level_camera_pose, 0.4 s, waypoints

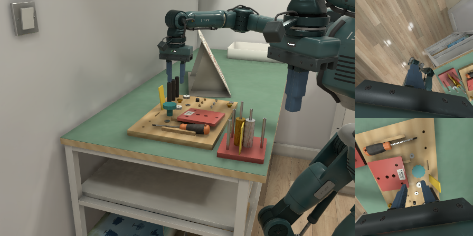R -1 349 1196, 0 100 0, -95 0 32, 36. L 207 207 565, 0 100 0, -45 0 89, 0. Base. Camera 1310, 1 39 92, 100 -1 0
R500587549500600500405500532036 L552552391500600500455500589000 B500500500

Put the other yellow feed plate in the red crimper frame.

R488592565500600500406500533036
